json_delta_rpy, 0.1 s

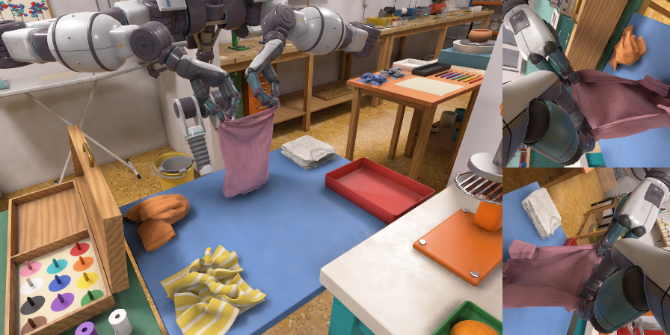R 604 -262 285, 61 0 -80, 3 100 3, 0, tips 21 54 151, 29 71 155, 6 67 152. L 609 -102 287, 60 1 -80, -3 100 -1, 0, tips 22 -53 151, 25 -72 155, 6 -65 153. Base. Camera 1302 -621 585, -73 46 -51, 55 83 -5

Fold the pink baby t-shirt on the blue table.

{"right": {"position": {"x": 10.2, "y": 0.6, "z": -9.1}, "rotation": {"roll": 0.0, "pitch": 0.9, "yaw": 0.0}}, "left": {"position": {"x": 10.7, "y": 0.0, "z": -8.8}, "rotation": {"roll": 0.1, "pitch": 0.5, "yaw": 0.1}}}
